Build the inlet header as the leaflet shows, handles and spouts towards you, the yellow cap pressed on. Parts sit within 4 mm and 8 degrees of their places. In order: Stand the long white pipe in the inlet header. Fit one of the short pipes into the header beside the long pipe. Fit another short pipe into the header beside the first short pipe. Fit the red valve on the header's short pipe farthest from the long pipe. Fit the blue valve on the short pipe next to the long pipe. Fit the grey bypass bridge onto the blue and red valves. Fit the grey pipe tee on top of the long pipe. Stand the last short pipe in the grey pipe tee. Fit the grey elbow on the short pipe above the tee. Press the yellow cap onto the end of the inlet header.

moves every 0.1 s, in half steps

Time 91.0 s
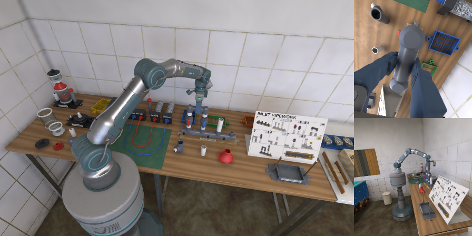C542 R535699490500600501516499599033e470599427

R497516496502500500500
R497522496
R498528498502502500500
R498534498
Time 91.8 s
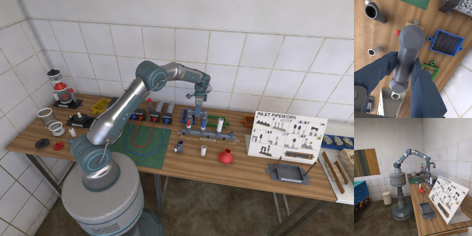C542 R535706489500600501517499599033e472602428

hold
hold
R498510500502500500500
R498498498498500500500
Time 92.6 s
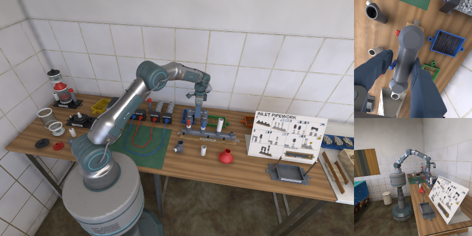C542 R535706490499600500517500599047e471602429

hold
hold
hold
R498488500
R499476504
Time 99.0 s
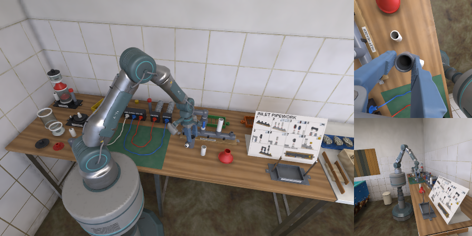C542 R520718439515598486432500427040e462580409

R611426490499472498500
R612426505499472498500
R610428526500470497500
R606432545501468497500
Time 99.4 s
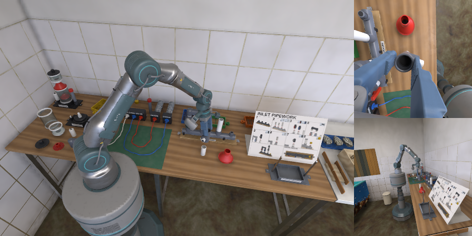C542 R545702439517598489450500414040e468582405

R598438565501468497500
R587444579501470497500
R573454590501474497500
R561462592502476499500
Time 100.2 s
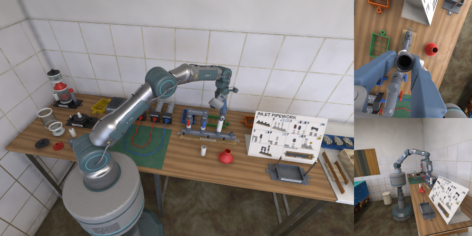C542 R572688471520598495481499402040e482606420

R505506515
hold
hold
hold
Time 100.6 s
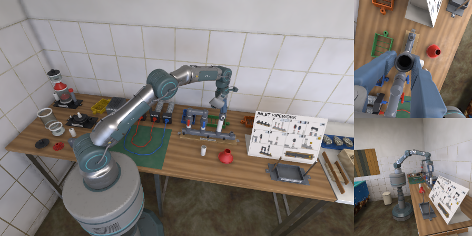C542 R573689473521598496482500402040e482608421

hold
R496504499
R495510497502498498500
R495514497
R497514496
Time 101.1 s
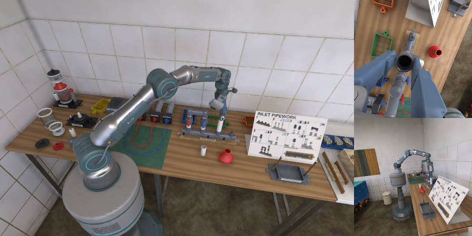C542 R572691473521598497483501401040e482607421

R497518496498500500500
R497524496
R499526496498500500500
R499534496
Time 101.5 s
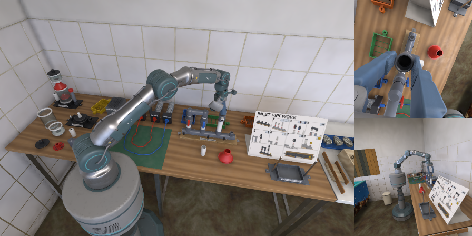C542 R572694473522597497483500401040e483609422

R499540496496500501500
R499542496
R499536496496500501500
R499528496496500503500
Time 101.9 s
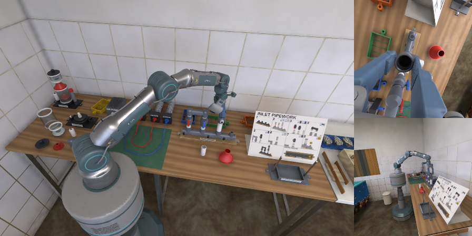C542 R573699474522597496483500401040e484611422

hold
hold
R497524494
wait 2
R495510495498500500500
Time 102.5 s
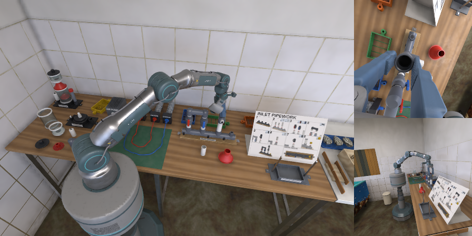C542 R573699474522598496483500401040e484612423

R495498495502500498500
R495496495
R495498495502500498512
hold
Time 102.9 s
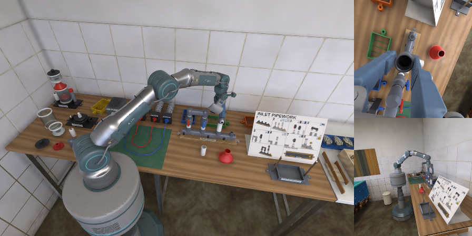C542 R573699473522597497484500401042e483610422

hold
R497496496500500500500
R497496496
hold
hold
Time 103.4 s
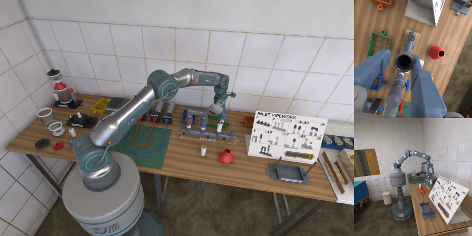C542 R573699473523597497484501401052e483609422

R497488492
R496478490
R496464490
R495456495
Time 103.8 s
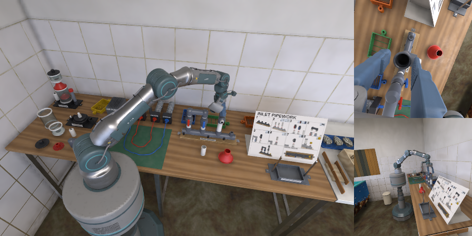C542 R572695472523597497484501401052e482607421

R495446495500508502500
R488444490501520506500
R481454483504540511500
R472470477505556515500
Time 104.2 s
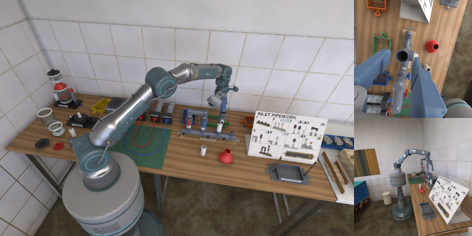C542 R570685470517598495465501406052e481605420

R467486472507568517500
R463496470510572518500
R461504469513572515500
R459512469515572513500
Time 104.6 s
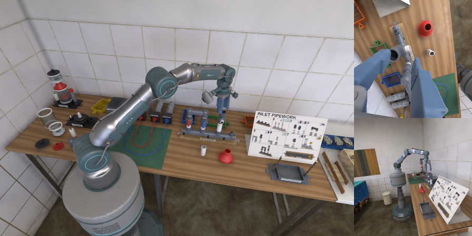C542 R563685465504600497425501434052e482603417

R454520467517572511500
R453528465518574512500
R451538461520572510500
R449550458519568506500
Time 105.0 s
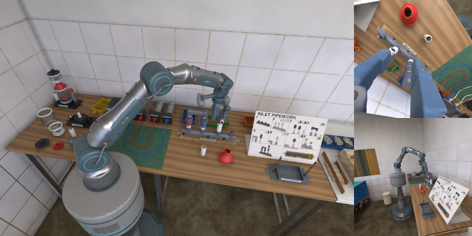C542 R554692458498600510402500478052e478594409

R443564452518560503500
R441578451516552501500
R443594452512540501500
R447606457508528500500
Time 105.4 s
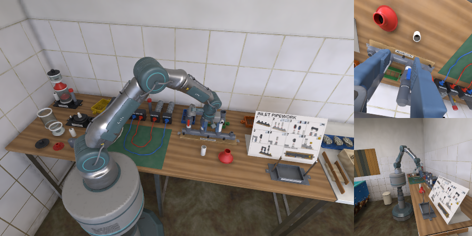C542 R545706450502598519400500510052e474586403

R459614464504514500500
R470610472502506500500
R483586482500502500500
R491556491
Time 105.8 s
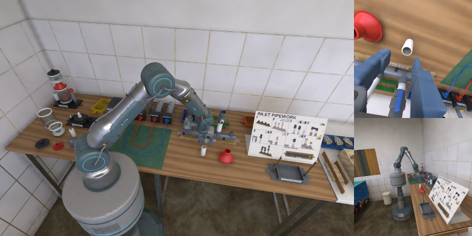C542 R539728445503598521401500517052e480592404

R495526497
hold
hold
hold
hold
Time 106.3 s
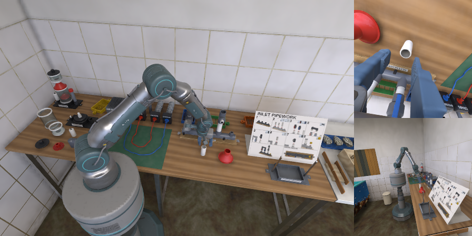C542 R538732445504598520401500517052e481594405

R502512500
R506530499
R504548499
R502554498502500500493
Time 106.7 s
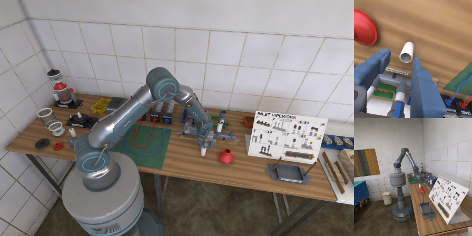C542 R539739445503598520401500517052e484598406

R498548498
R499536496500500500488
R502522498
R504512497
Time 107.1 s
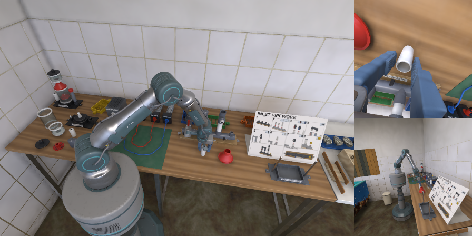C542 R540746445503598520401500517039e487604407

hold
hold
hold
R500498498502500500461
hold
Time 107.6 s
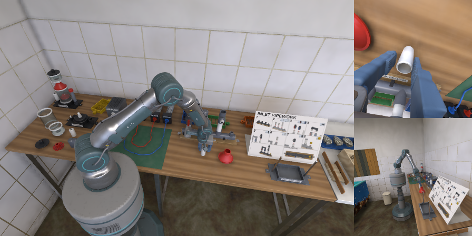C542 R540746445503598521401500517039e488605407

hold
hold
hold
hold
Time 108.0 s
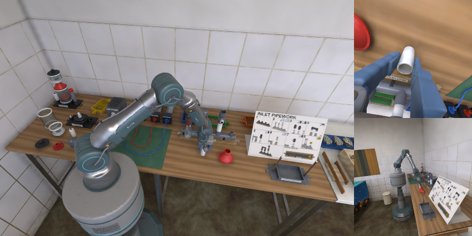C542 R540747445503598521401500517030e488605407

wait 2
R498480498
R500460498
R502424500
R503400504498502500500
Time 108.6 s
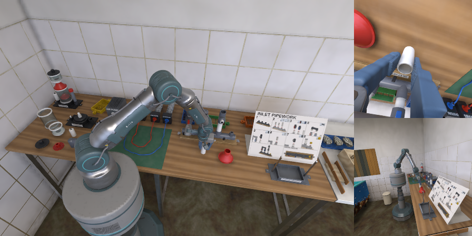C542 R540740445503598521401500517030e485600406

R510380510498506500500
R516376520498510500500
R523376526500512500500
R529376533500514500500
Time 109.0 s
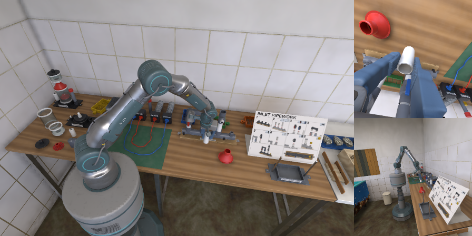C542 R543716449505598520403500523030e476589403

R536382539500516500500
R541386547500520500500
R546392553500522500500
R550396557500526500500
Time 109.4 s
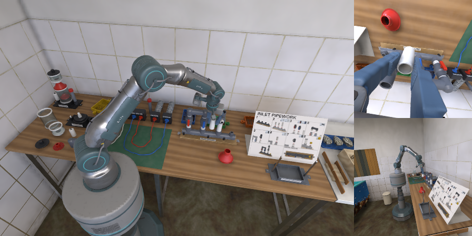C542 R552693458507598519406500535030e472586405

R553408561499526498500
R554418566501528497500
R555436562501526497500
R552454558502526499500
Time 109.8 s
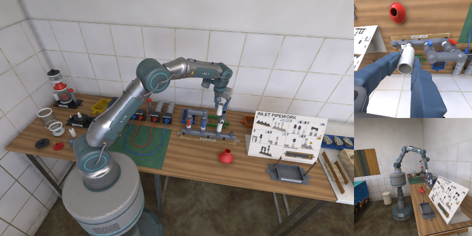C542 R563677471511598517415500552030e476593411

R545482552502522499500
R539504544502518499500
R524524527502512499500
R511530511
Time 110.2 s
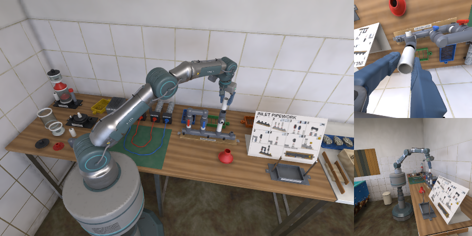C542 R571677481512598515422500563030e483605418

R501520502502502499500
hold
hold
hold
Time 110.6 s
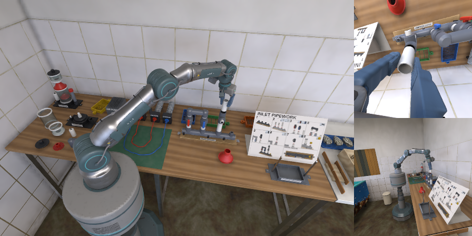C542 R571679481513598516423500564030e483606418

R497508500
R498518501503500500500
R498522501
R499516498
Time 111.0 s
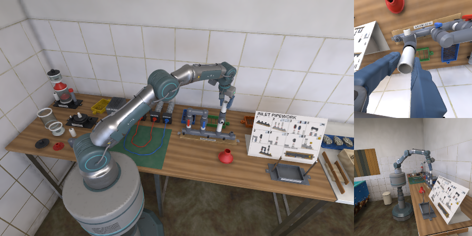C542 R571683482513598517423499564030e483607418

R497518497
R497522497
R497530497501500502500
R499536498
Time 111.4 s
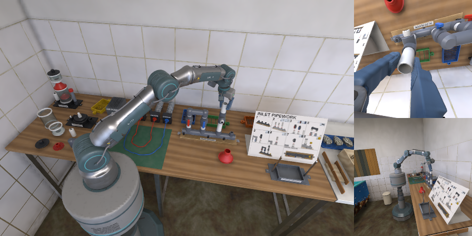C542 R571686482513598517423499564030e484608419

R499540498
R497536500
R496528498503500503500
R496528498
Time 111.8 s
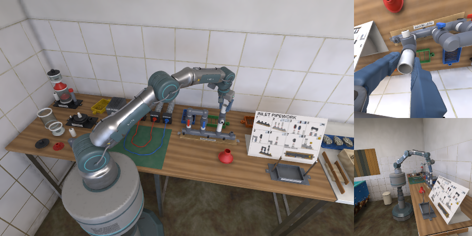C542 R571689482513598517423499564030e484609419

hold
hold
R496512498501500502500
R495500497500500500500
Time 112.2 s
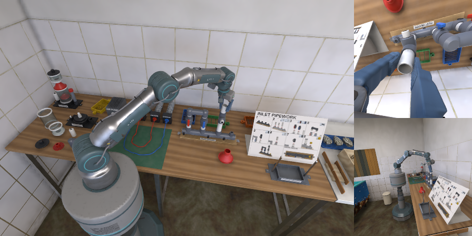C542 R571689482513598517423499564030e485609419

R495498497
R493498495500500500513
hold
hold
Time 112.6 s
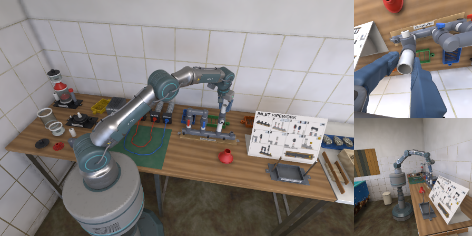C542 R571689482513598517423499564042e484608419

hold
hold
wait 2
R494488499
R493476501
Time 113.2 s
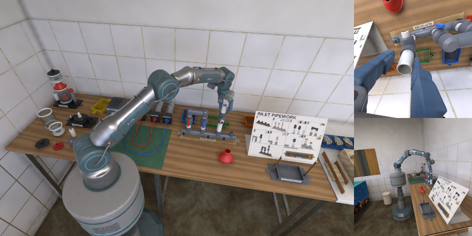C542 R571689482513598517423499564044e483607419

R493450501
R493434498
R483438496500496500500
R465460493500490500500
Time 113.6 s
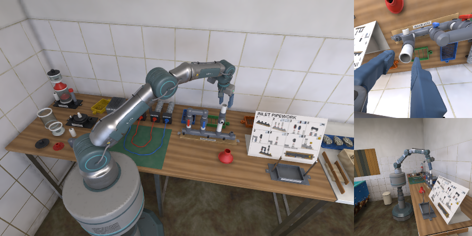C542 R569679482513598517423499563044e481604418

R438480491502484499500
R413492489502478499500
R391500486502472499500
R379506485502468499503
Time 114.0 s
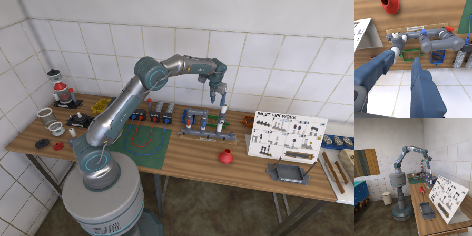C542 R554677481512597520414500552044e471589414

R369512483502466499500
R360514482503464501505
R355516483503462501500
R355518483503462501500
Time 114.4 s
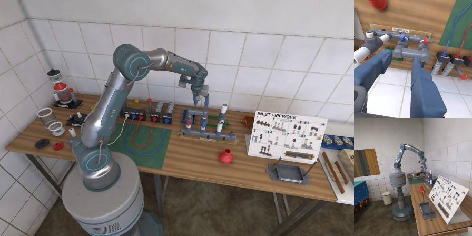C542 R527680478508597524404500529049e455575407

R355520482501462502500
R357522482500462502505
R356522483502462502500
R356522482502462502500
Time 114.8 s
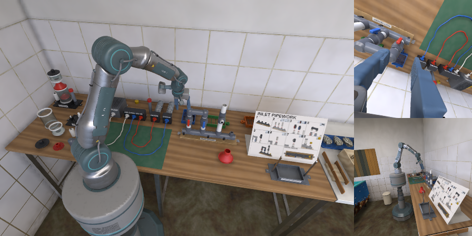C542 R499684475502596526400501504054e442567402

R356522482502462504500
R357522483502462504505
R357524484504462502500
R357524483504462503500
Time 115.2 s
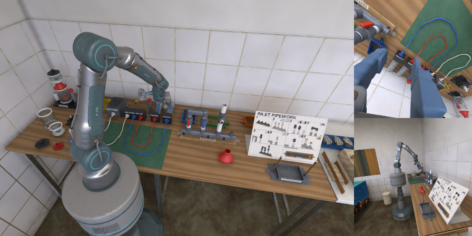C542 R470689472494596527403501478059e431563398

R356524483503462503500
R356524483501462503500
R358526483503462503500
R357526483502464505503
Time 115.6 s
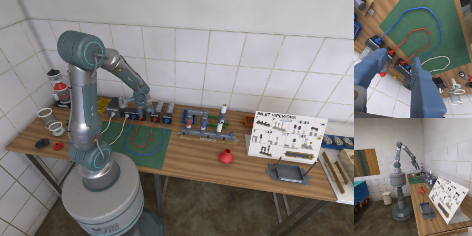C542 R446694469488596526410501456059e423561396

R358526483502464505500
R357526483502462504500
R357528484502462504500
R358530484503462505500
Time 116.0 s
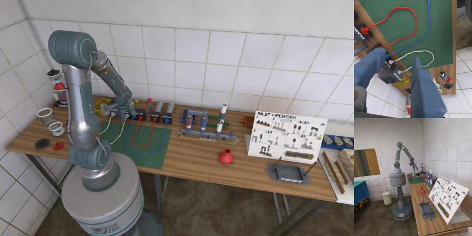C542 R414701465480595523426501433062e416561397

R358530484503462506500
R358530482503462506500
R358530484501462504500
R358532483502462506500
